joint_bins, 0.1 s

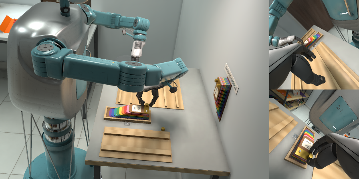R joints 100 15 -107 71 131 -92 -119, 448 -82 63, 0 1 -100, -98 18 1, 21, tips 15 29 124, 24 65 125, 6 65 126. L joints 56 57 -46 126 94 -75 -31, 375 166 98, 0 0 -100, -1 100 0, 65, tips 15 -7 124, 21 -86 125, 4 -86 125. Torso joints 272. Base. Camera 390 -1080 808, 0 83 -56, 100 5 7

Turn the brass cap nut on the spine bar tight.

132 117 122 126 119 116 96 56 128 128 128 128 128 128 128 128 128 128 128 128 128 128 128 128 173 128 128 128 128 128 128 128 128 128 127 128 128 128
